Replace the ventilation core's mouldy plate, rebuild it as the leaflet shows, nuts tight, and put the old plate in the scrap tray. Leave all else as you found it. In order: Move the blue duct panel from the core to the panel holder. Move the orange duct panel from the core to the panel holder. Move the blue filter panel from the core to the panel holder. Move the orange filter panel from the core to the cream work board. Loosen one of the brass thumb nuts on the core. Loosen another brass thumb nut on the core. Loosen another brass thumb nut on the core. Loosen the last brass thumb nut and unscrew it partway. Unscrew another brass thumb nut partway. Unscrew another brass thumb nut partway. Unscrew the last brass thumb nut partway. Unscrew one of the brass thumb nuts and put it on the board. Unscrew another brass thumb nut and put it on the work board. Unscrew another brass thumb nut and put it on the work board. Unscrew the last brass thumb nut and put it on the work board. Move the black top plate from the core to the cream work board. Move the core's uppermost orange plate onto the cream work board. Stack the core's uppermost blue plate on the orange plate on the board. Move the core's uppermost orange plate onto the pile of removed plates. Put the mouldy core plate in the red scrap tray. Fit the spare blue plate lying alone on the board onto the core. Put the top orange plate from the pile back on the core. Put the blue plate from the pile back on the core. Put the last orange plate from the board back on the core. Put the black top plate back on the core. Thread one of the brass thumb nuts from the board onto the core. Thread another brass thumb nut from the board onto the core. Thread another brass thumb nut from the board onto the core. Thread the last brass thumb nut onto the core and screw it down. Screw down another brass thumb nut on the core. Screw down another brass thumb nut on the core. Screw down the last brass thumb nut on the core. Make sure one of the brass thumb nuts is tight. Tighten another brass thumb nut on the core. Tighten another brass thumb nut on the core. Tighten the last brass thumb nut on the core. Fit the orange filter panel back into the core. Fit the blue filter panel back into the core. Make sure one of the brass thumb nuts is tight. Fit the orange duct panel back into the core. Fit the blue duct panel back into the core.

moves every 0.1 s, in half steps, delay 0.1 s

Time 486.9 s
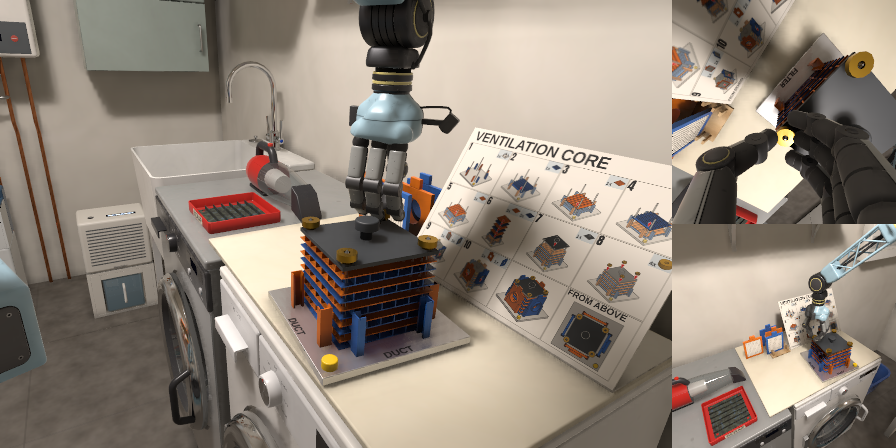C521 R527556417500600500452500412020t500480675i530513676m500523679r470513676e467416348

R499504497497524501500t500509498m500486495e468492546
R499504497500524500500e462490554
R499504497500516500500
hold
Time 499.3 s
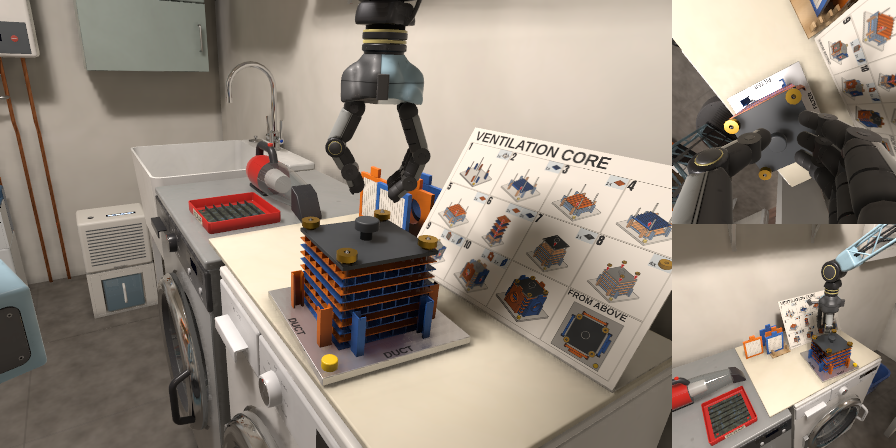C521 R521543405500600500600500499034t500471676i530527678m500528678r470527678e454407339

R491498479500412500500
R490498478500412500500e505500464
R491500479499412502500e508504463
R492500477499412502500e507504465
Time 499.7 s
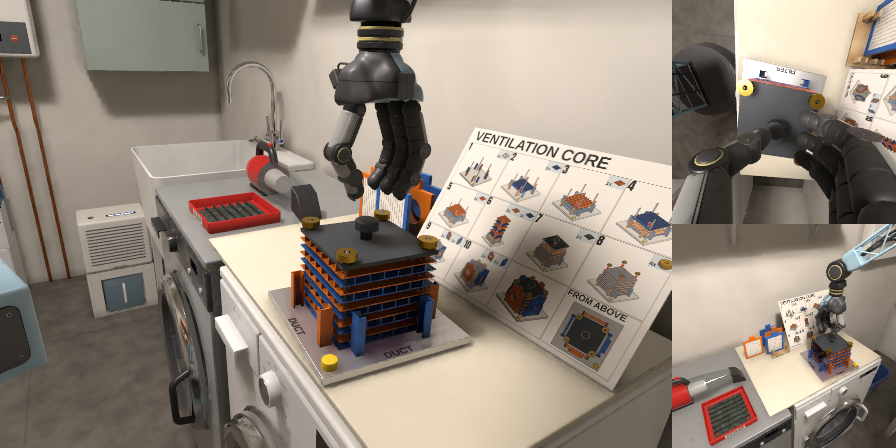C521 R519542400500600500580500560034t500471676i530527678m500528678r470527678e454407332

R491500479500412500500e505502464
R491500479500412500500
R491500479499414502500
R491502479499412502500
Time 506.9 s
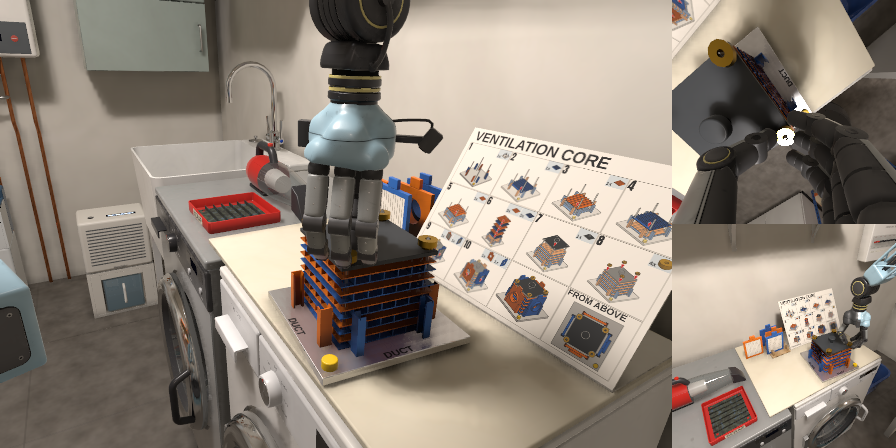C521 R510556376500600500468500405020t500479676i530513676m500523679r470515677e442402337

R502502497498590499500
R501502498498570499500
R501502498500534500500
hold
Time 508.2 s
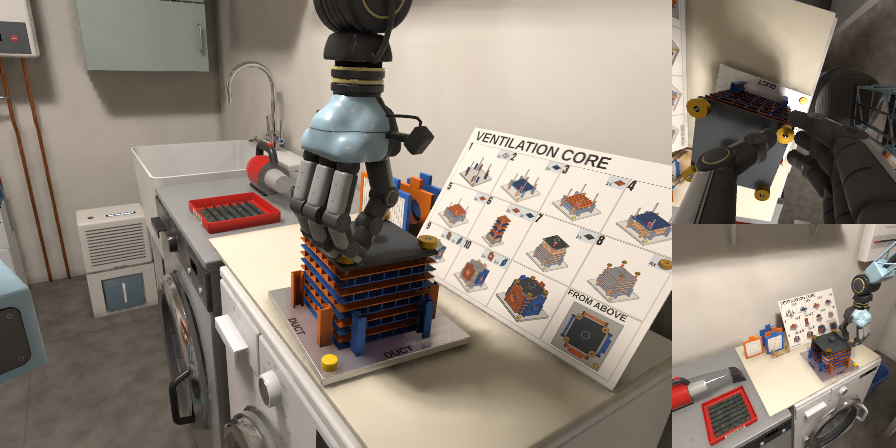C521 R511553376500600500426500433023t500478676i530513676m500524679r470516677e439401339

R497498501500418500500t500493500i500512501r500510501e505500484
R499500502500412500500i500508501m500501499
R500500500500412500500i500504501
R497500501500410500500
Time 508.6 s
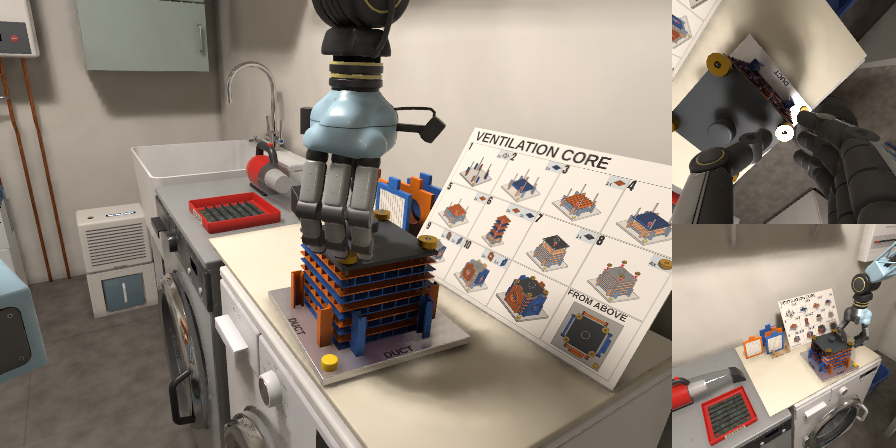C521 R510553376500600500473500404034t500472676i530526677m500529678r470526678e439401336

R497500501500410500500
R498500499500412500500i500501500e508500482
R498500499500412500500
R498500499500412500500
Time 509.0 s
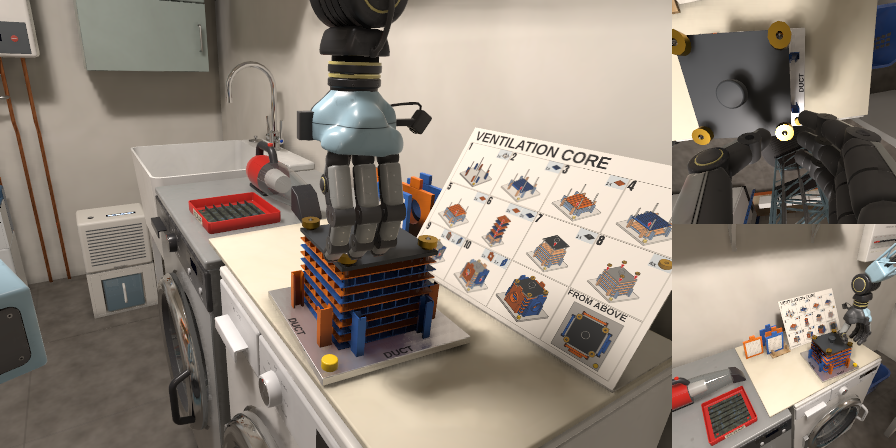C521 R510552376500600500539500408034t500471676i530527678m500528678r470527678e440401334

R498500499500412500500
R498500499500412500500
R499500497500410500500e509504477
R499500497499410502500
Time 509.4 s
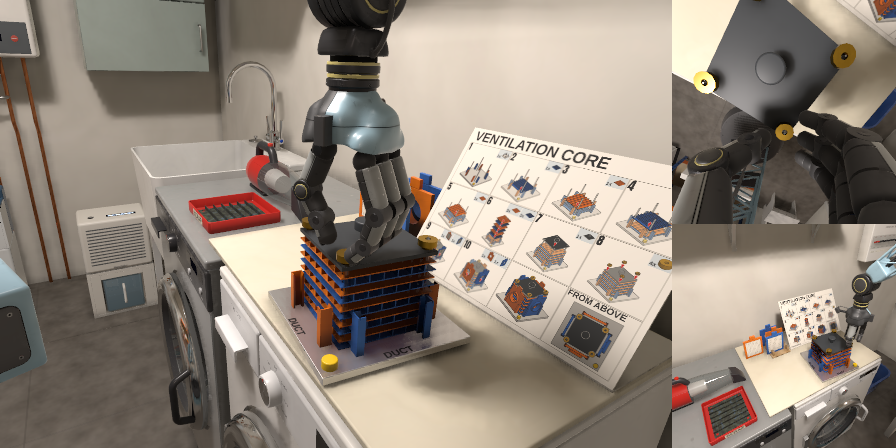C521 R510553376500600500587500451034t500470676i530528678m500528678r470527678e441401331

R499500497499412502500
R500500500500412500500
R499500497500412500500
R499500497500410500500e514506471
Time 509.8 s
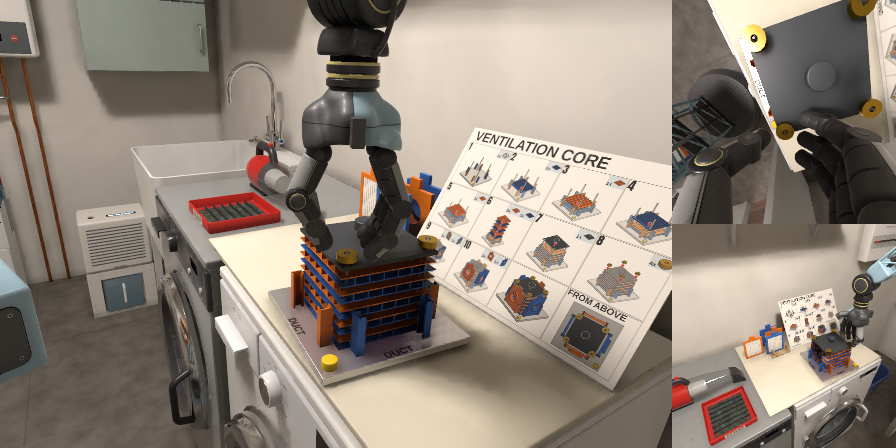C521 R510553375500600499599500516034t500470676i530528678m500528678r470527678e443402326

R501500498501408503500
R502500497499408502500
R501500498500408500500
R500500500500406500500
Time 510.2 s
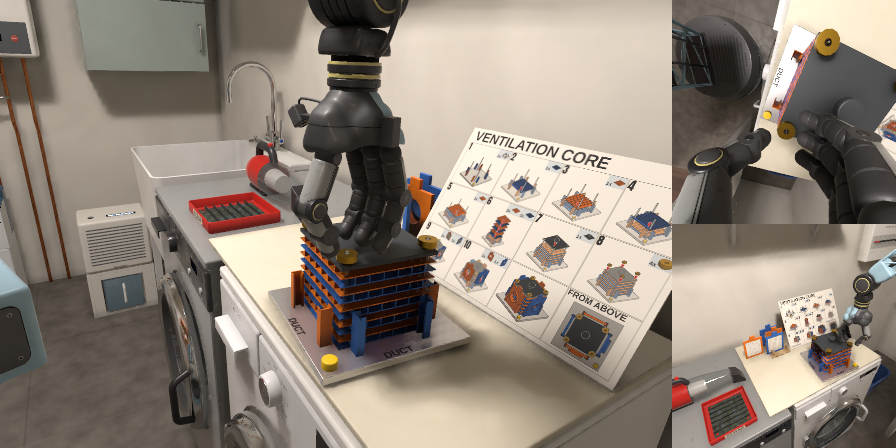C521 R510553375500600499567501574034t500470676i530528678m500528678r470527678e446404321

R503500499500404500500e523514460
R504500500500402500500
R503500499499400502500
R500500500499398502500e532524449
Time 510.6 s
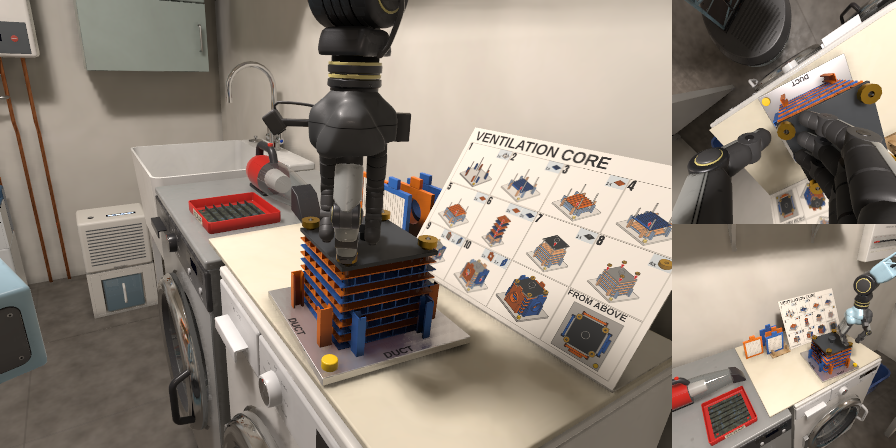C521 R510552375500600500501500600034t500470676i530528678m500528678r470527678e450406313

R502502501500398500500
R502500501502398501500
R501500503500398500500e541536438
R502500501500398500500
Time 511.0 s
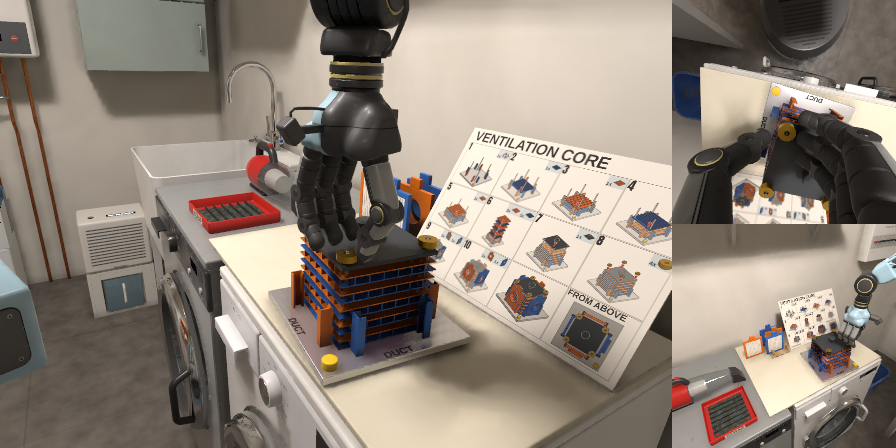C521 R510552375500600500431500573034t500470676i530528678m500528678r470527678e457412302

R500502500500398500500
R499500502500400500500
R499500502499400502500
R501500503499400502500e549562443
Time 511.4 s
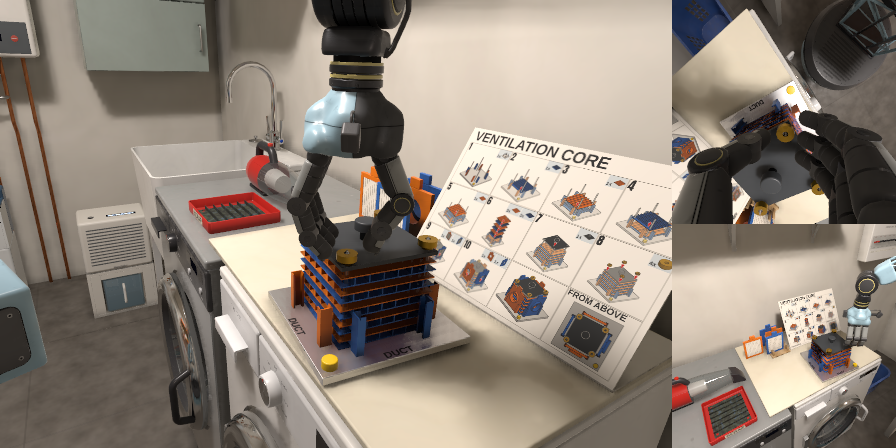C521 R510552375500600500400500505034t500470676i530528678m500528678r470527678e466421288

R501502503500400500500
R499502502500402500500
R496500502500406500500
R499500502500416500500
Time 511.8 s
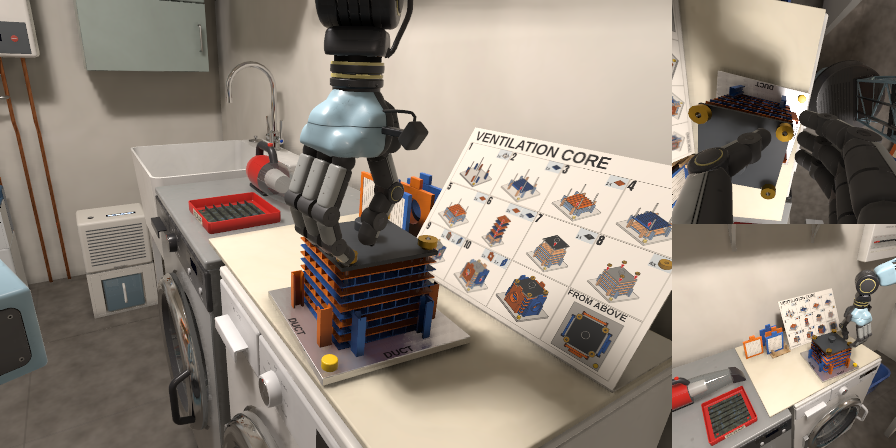C521 R510552376500600500423500436034t500470676i530528678m500528678r470527678e476434277

R500500500500450500500
hold
R497500501500498500500
hold
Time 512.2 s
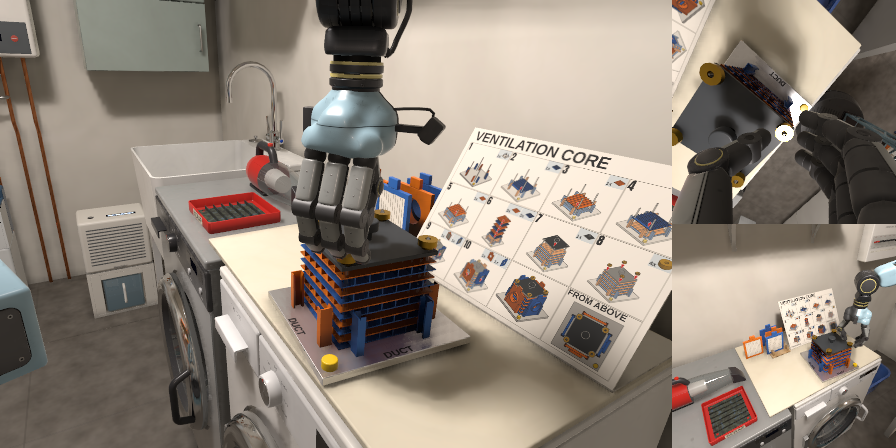C521 R510552376500600500454500411034t500470676i530528678m500528678r470527678e480441273

hold
R502508501t500502500i500498500m500498500r500498500
R502516504t500505500i500494500m500494500r500495500
R502518504i500495500r500495500
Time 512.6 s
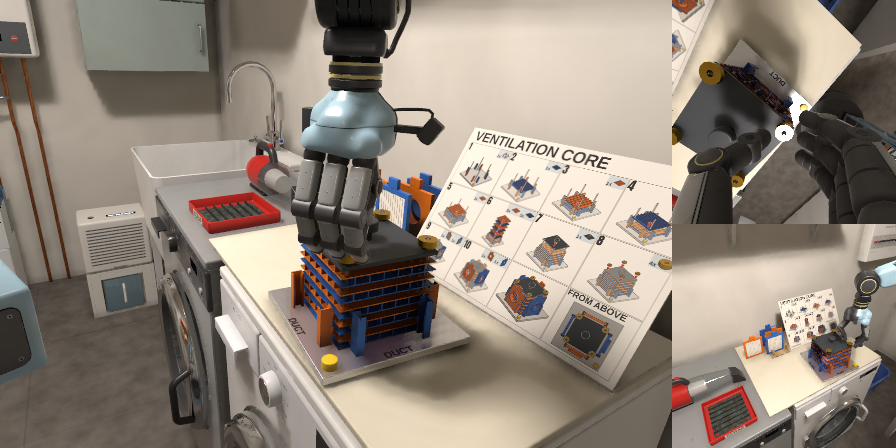C521 R510553376500600500455500411034t500471676i530527678m500528678r470527678e481441273

R500514500t500505500i500495500m500495500r500495500
R498508499t500505500i500495500m500499500r500495500
R500506500500504500500t500505500i500495500r500495500
R502504501500522500500t500502499i500499499m500497499r500499499e499494506
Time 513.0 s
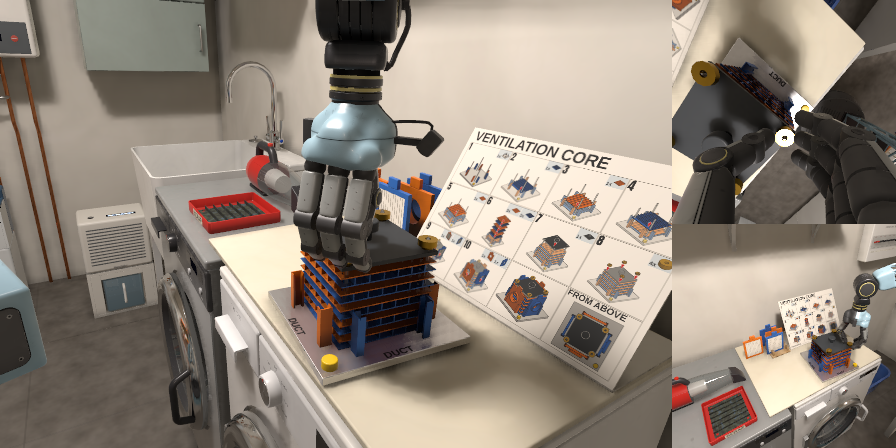C521 R510556376500600500454500411024t500476676i530521678m500524679r470521678e482442273

R500502500500544500500t500505498i500499499m500494498r500498499
R500500500500568500500t500509496i500497498m500491497r500497498
R500500500500586500500t500510496
R501498498500594500500t500510497i500496499m500490498r500496499
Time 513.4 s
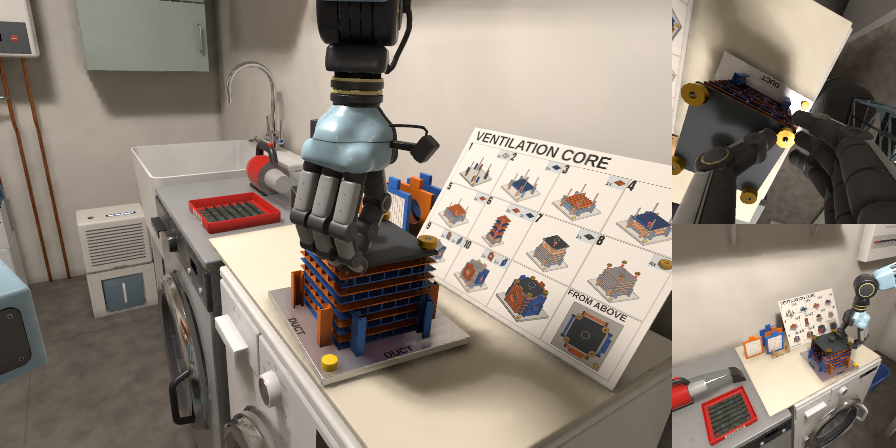C521 R511557376500600500430500429022t500479675i530518677m500524678r470518677e480437277

R501498498500596500500t500509497e463446543
R499498497500598500500
R498500499500600500500t500509497i500498500m500488497r500498500
R498500499501602498500e459450555
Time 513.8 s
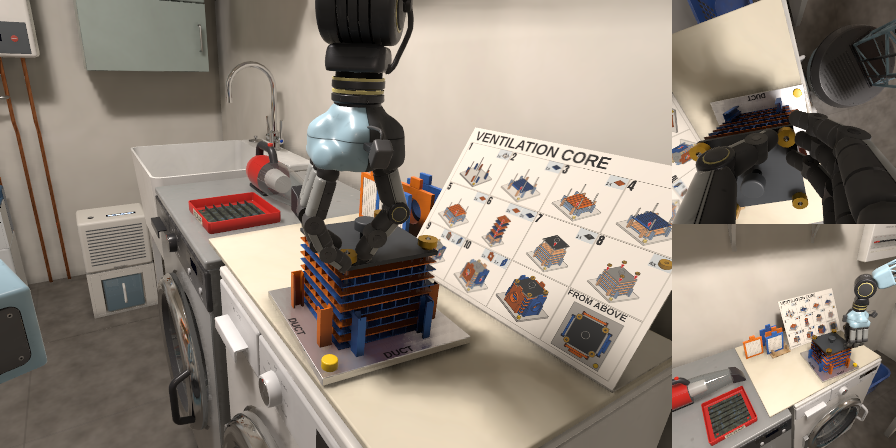C521 R511556376499600500400499492021t500480675i530515676m500524679r470514676e471425286

R498500499500602500500
R498500499500602500500
R500500500500602500500
R500500500498600499500e465468556
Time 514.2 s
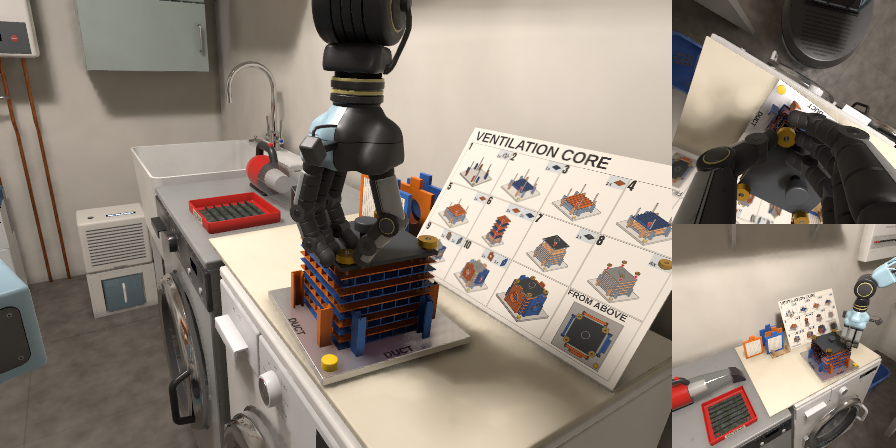C521 R511557375499600500423500563021t500480675i530513676m500524679r470513676e463415299

R500500500500600500500
R499500502500602500500t500509497m500487496
R499500502500602500500
R499500502500600500500e477482544
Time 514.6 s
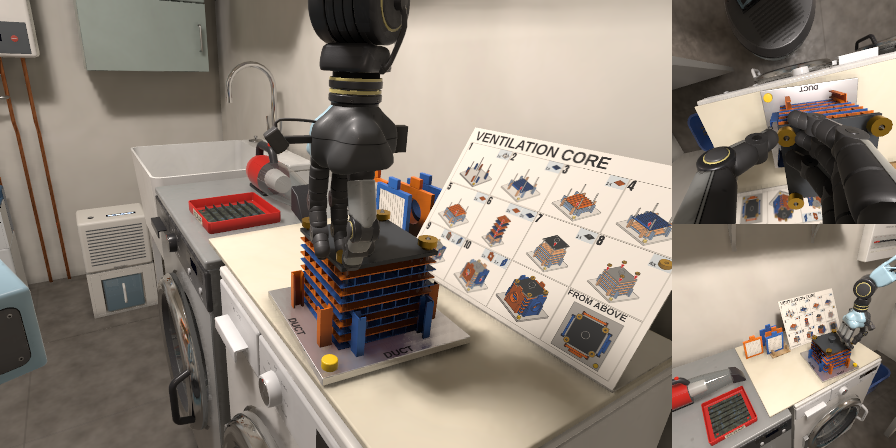C521 R510556375500600500487500599021t500480675i530513676m500524679r470513676e455409310

R500500500500598500500
R500500500500596500500
R501500503500596500500e483490534
R502500501500596500500
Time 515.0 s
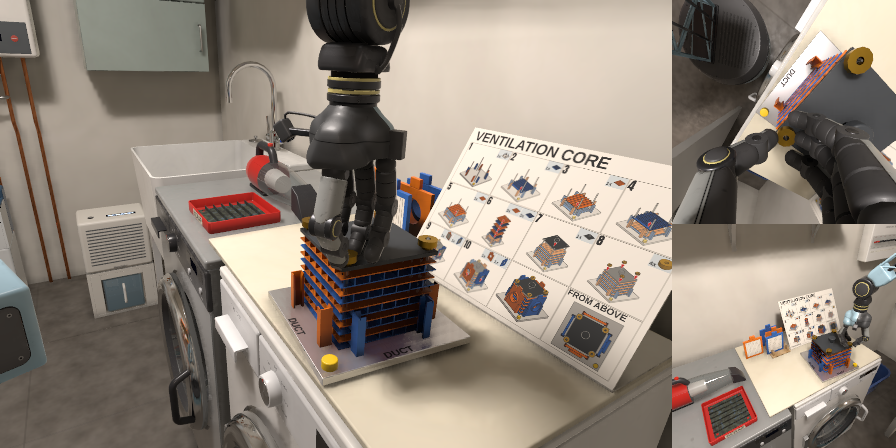C521 R510556375499600500556500583021t500480675i530513676m500524679r470513676e450405320

R502500501500594500500
R501500503498594499500
R502500501498592499500e490496522
R502500501500592500500
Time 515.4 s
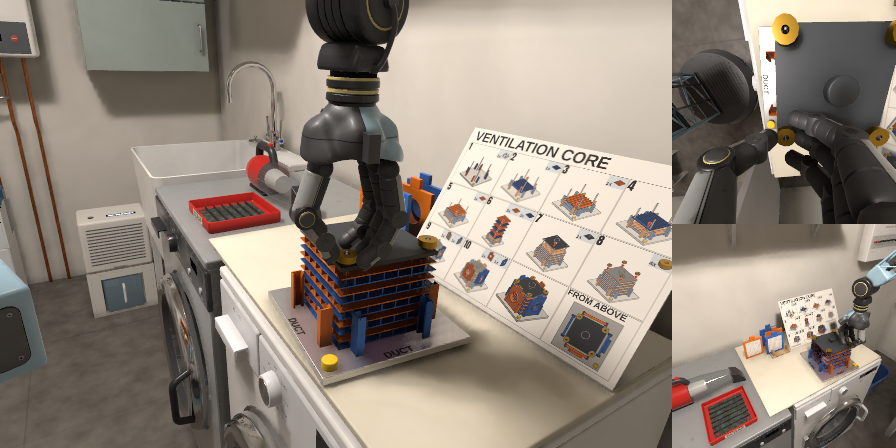C521 R509556375500600500597500526021t500480675i530513676m500524679r470513676e446403326

R502500501500592500500
R502500501500592500500
R502500501500592500500
R503500499500592500500
